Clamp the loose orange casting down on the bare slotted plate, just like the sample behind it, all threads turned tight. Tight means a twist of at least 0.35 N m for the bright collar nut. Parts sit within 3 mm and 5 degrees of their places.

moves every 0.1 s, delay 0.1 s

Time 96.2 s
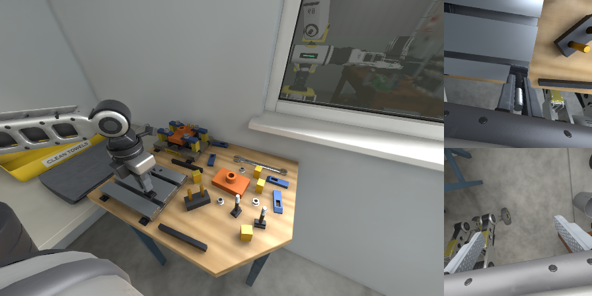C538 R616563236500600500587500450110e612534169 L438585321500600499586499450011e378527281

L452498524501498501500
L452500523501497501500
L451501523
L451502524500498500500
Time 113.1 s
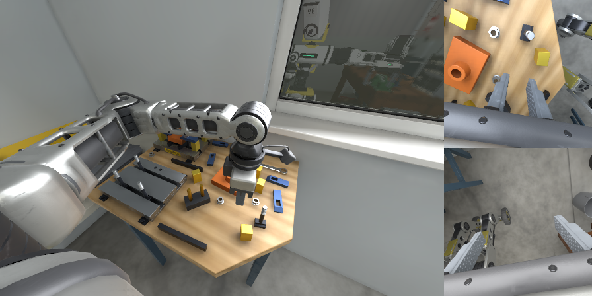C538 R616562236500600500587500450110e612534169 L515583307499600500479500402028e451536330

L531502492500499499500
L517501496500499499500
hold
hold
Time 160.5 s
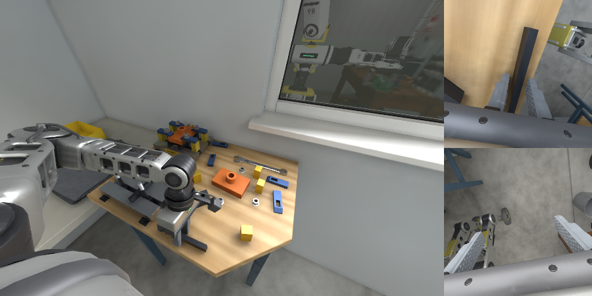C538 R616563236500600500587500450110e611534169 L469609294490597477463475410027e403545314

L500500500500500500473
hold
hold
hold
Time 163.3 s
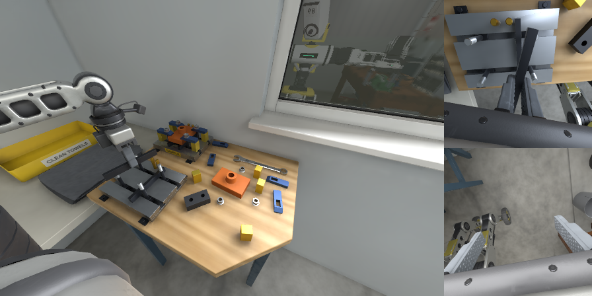C538 R616562236500600500587500450110e612534169 L427576335503600498579496439011e378527282

L482526516501485502500
L487537513501489502500
L493539507501494502500
L498532502
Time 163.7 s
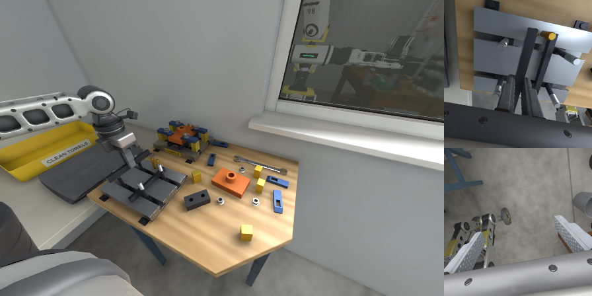C538 R616562236500600500587500450110e612534169 L420589342500600500590500457011e379527284

L500518499
hold
hold
hold
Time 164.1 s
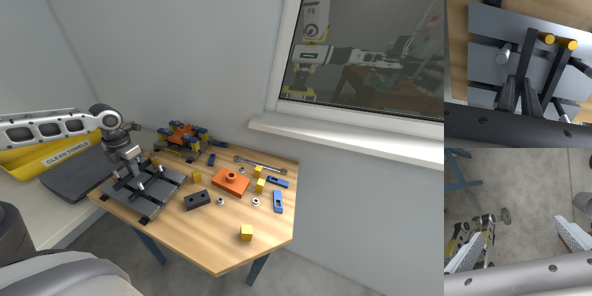C538 R616562236500600500586500450110e612534169 L420596342499600500590500457011e379528284

hold
L500499500
L500501500499500497500
L501506500497500493500
L501509499497500493500
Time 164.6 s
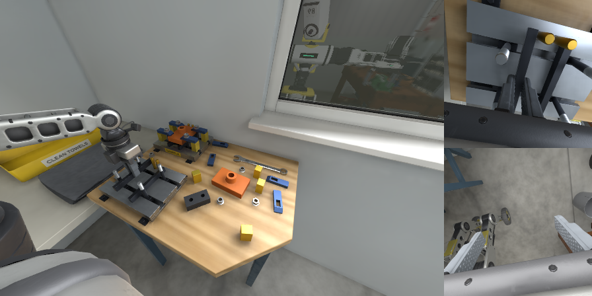C538 R616562236500600500587500450110e612534169 L420597342504600498590495457011e379528284

L501509499
L500507499
L500506500500500500500
L500504500
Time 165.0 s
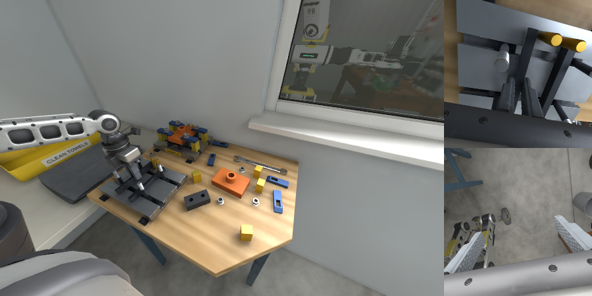C538 R616562236500600500587500450110e612534169 L420601342507600496590492457011e379528284

hold
hold
hold
L500500500500500500512
hold
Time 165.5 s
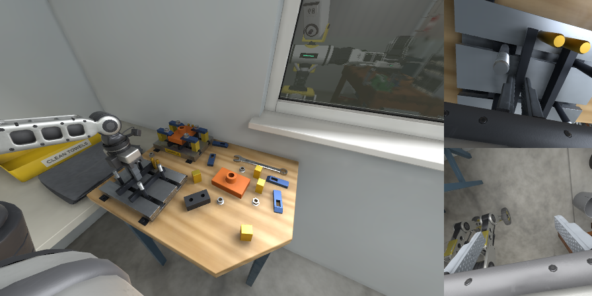C538 R616562236500600500587500450110e612534169 L420601342507600496590492457014e379528284

L500500500
hold
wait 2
L502485500500499500500
L507470500500497500500
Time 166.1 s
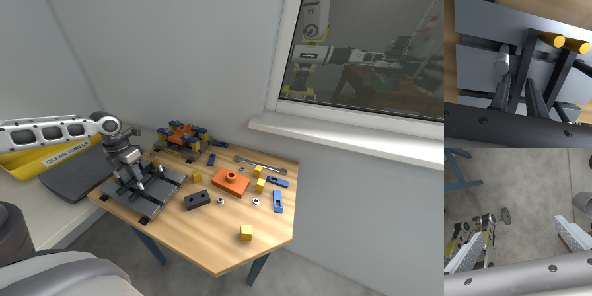C538 R616562236500600500587500450110e612534169 L420601342507600496590492457023e379528284

L517462500500492500500
L527462500500487501500
L534470501500483501500
L537480501500482501540
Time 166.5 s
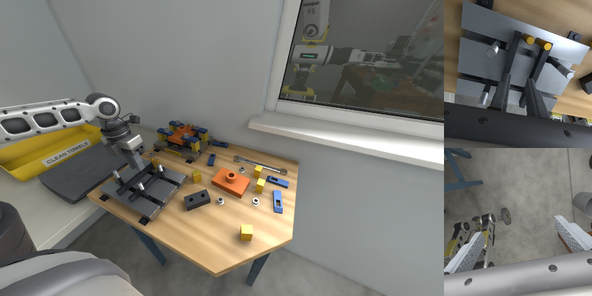C538 R616562236500600500586500450110e612534169 L429585342507600498595493471023e381528288

L537488501500481501540
L538493501500481501540
L538496501500481501533e517504527
Re500497499 L538498500500482501500e518502526
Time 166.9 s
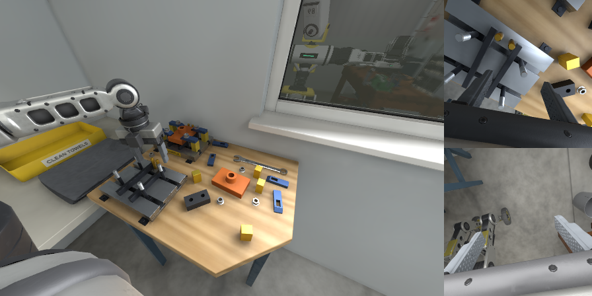C538 R616562236500600500586500450110e612534169 L445580342506600500600494498092e387531299

L538500500500481500500e519502526
L537502500500481500500
L537503501500481501500
L537505501499481501500
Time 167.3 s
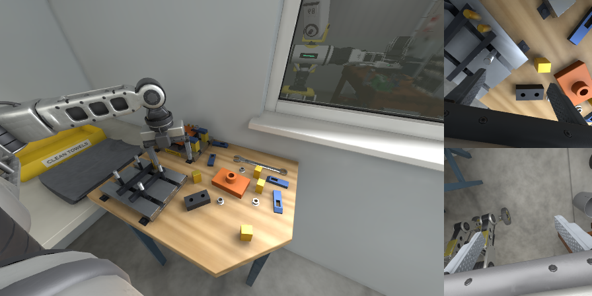C538 R616563236500600500587500450110e611534169 L461580342504600501597496526096e397533310

L538506500499481501500
L538507500500482501500
L538508500500482501500
L537508500500481500500
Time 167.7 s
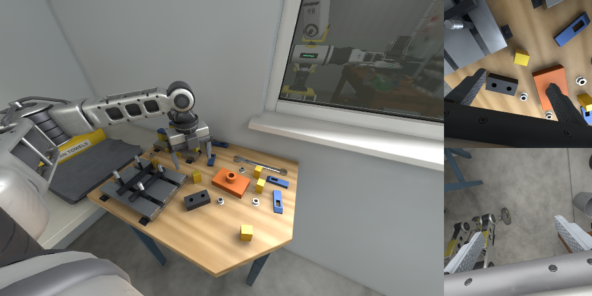C538 R616563236500600500587500450110e612534169 L478583342502600501586498551096e411535320

L537509500500481500500
L537510500499481500500
L538511500499482501500e535504513
L536513500500482501500
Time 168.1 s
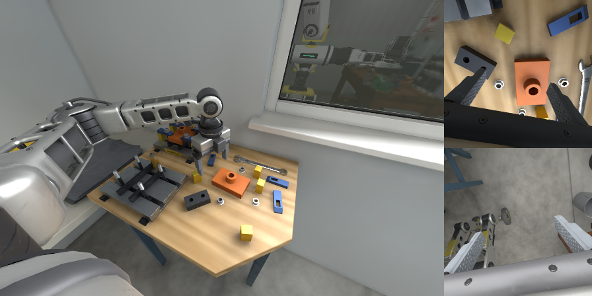C538 R616563236500600500587500450110e612534169 L494587342501600500568499573096e426538327

L530516500500485500500
L522518500500489500500
L512512500500494500500
hold
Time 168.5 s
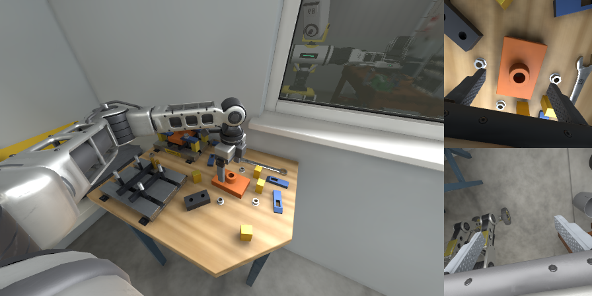C538 R616563236500600500587500450110e611534169 L506594342499600500552500585096e436541329

L500500500500500499500
hold
L499501500
L499510500
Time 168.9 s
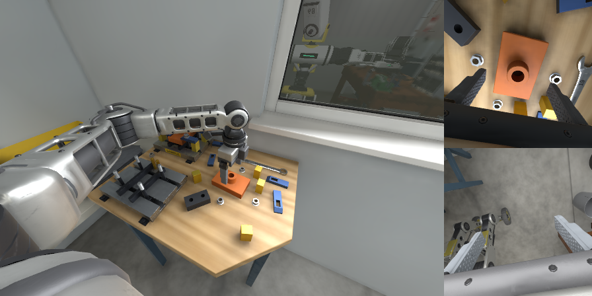C538 R616563236500600500587500450110e612534169 L506594342500600500552500586096e435541329

L499521500
L499529500
L500532500
L500525500
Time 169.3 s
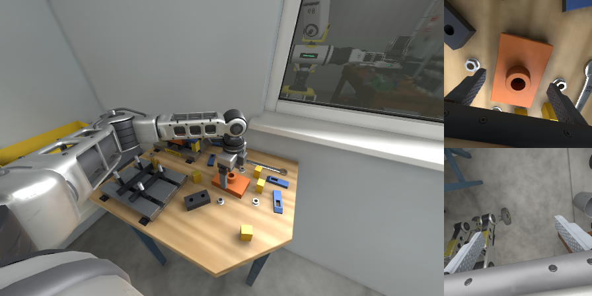C538 R616563236500600500587500450110e612534169 L506604342500600500552500586096e435546328

L500515500
hold
L500502500
hold
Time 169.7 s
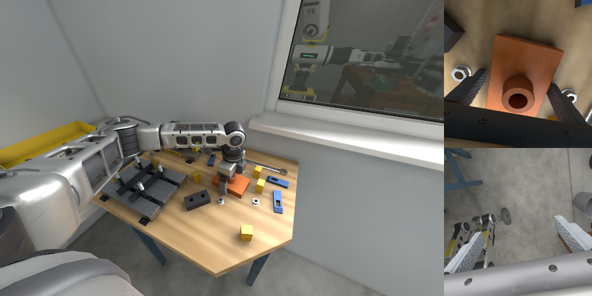C538 R616563236500600500586500450110e611534169 L506610342500600500552500586096e435548327

L500500500500500500460
L500500500500500500460
L500500500500500500460
L500500500500500500490
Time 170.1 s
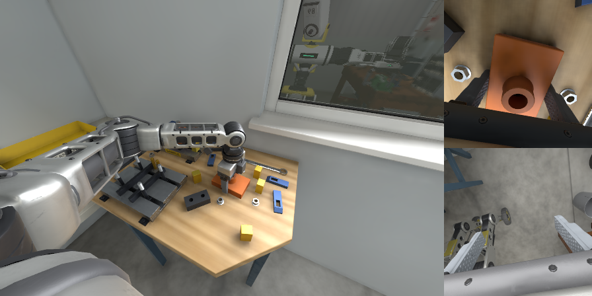C538 R616563236500600500587500450110e611534169 L506610342500600500552500586080e436548327

L500500500500500500490
L500500500500500500490
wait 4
L497485500500502500500e497489502
L493470500500504500500
L485453501501509499500
L477442499501513499500
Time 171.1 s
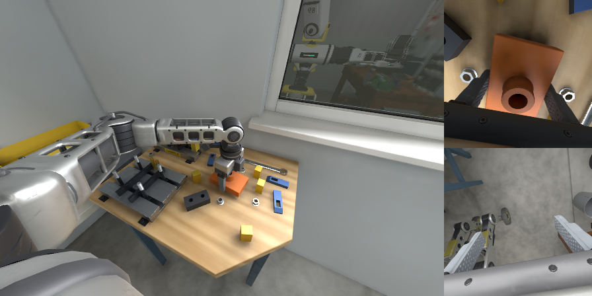C538 R616563236500600500587500450110e611534168 L502601341500600499558501582080e431543327

L469450499501516499500
L467462499500518499500
L466472498500518500500
L466475498501518500500
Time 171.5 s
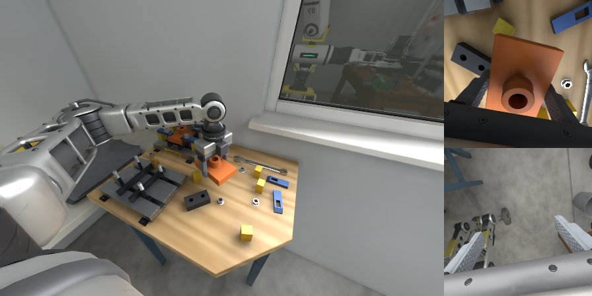C538 R616563236500600500587500450110e612534168 L488587341500600499577501564080e418537324

L466477499501519500500
L465480499500518500500
L466482498500518500500
L466484497500518500500
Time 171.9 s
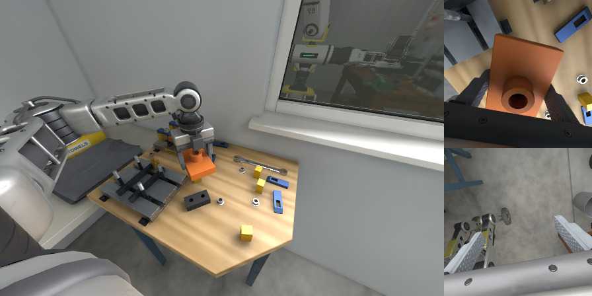C538 R616563236500600500587500450110e612534168 L473581340500600500592500540080e405534317

L466486498500518500500
L465487498501518500500
L466489497501518500500
L466490497500518500500
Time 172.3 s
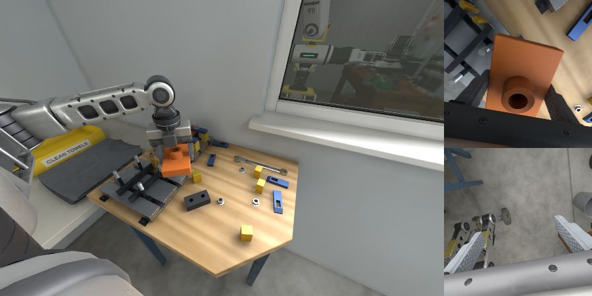C538 R616563236500600500587500450110e612534168 L458578340500600500599500514080e394532307

L466490498500518500500
L465491498500518500500
L466492498500518500500
L466494498500518500500
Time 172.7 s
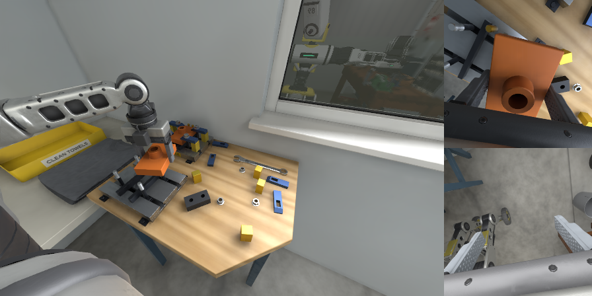C538 R616563236500600500587500450110e612534168 L443577339501600500599499486080e385530296

L466497498500519501500
L467501497500518501500
L473508497500514500500
L481511498501510500500
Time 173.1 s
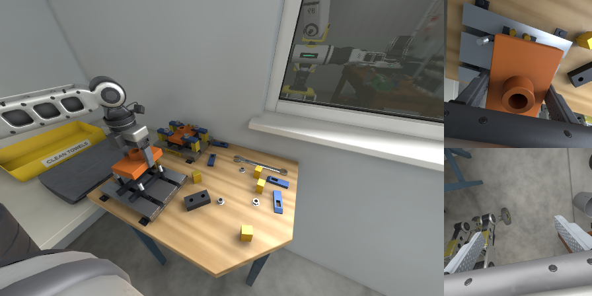C538 R616563236500600500587500450110e612534168 L429581338500600500592499461080e380528286

L491506499
hold
L501493499500500500500
hold
hold
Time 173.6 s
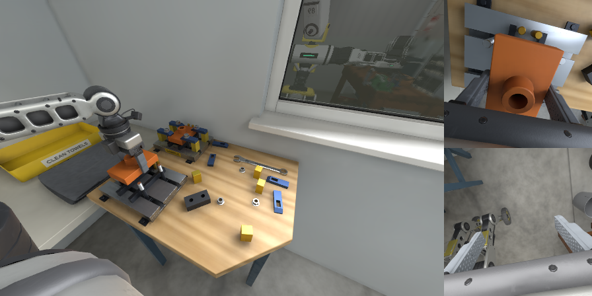C538 R616563236500600500586500450110e612534168 L426584338500600500590500457080e379528284

hold
hold
L502493499
L502492499
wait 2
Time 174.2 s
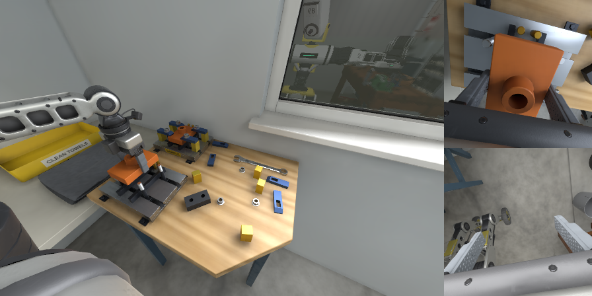C538 R616563236500600500587500450110e612534168 L427584338500600500590500457080e379528284

hold
L501498498
L501503498
L501510498
L501515499
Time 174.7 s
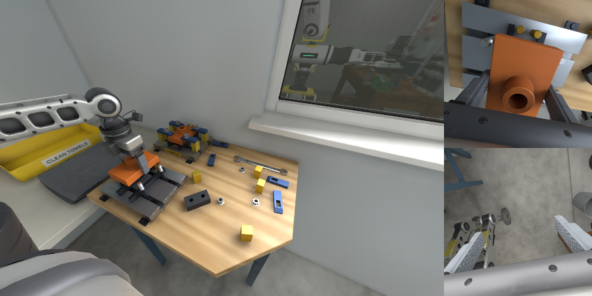C538 R616563236500600500587500450110e612534168 L427586338500600500590500457080e379528284

L501518499
L501516500
L501509500
L501501501
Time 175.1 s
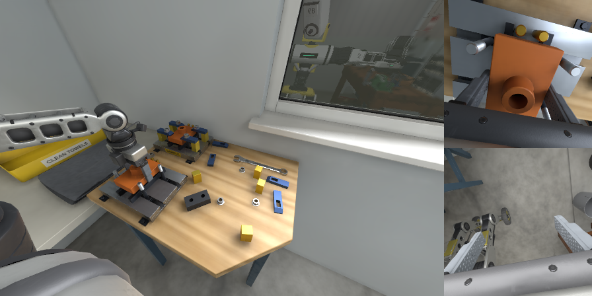C538 R616563236500600500587500450110e612534168 L427596338500600500590500457080e380528285

hold
L501495500
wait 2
L501500499500500500512
hold
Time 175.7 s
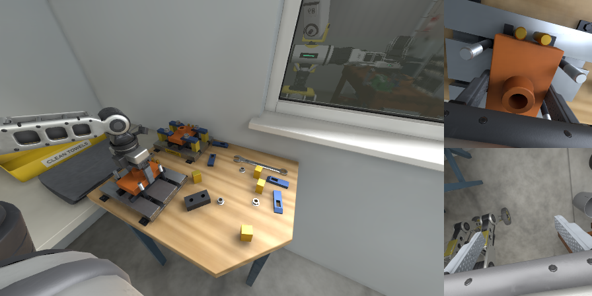C538 R616563236500600500587500450110e612534169 L427597339500600500590500457080e380528286

hold
hold
hold
L499501499
